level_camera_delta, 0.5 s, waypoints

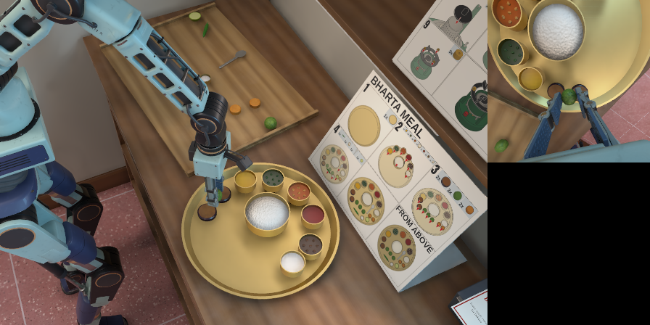R -76 1084 758, -1 100 2, -23 1 -97, 34. Base. Camera 1151, -1 79 62, 100 1 0

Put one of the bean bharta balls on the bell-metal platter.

R540515410500501500498 B500500500
